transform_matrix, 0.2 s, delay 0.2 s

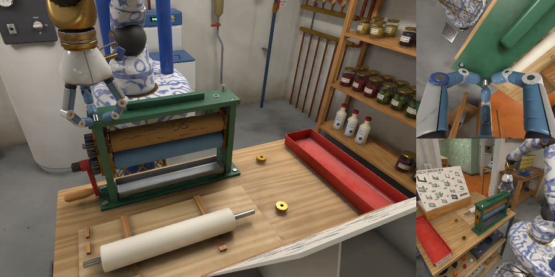R 444 -135 237, 0 0 -100, 99 17 0, 24, tips 0 -20 133, 17 10 133, -17 10 133. Base. Camera 987 -124 519, -77 34 -54, 39 92 2
matrix: -0.169 0.986 0.000 0.444 0.986 0.169 -0.003 -0.135 -0.003 -0.001 -1.000 0.237; gripper: 0.024; thumb: 0.000 -0.020 0.133; index: 0.017 0.010 0.133; middle: -0.017 0.010 0.133
base: 0.000 0.000 0.000

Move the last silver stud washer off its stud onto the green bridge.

matrix: -0.170 0.985 0.002 0.444 0.985 0.170 -0.005 -0.135 -0.005 0.001 -1.000 0.234; gripper: 0.018; thumb: 0.000 -0.017 0.133; index: 0.014 0.008 0.133; middle: -0.014 0.008 0.133
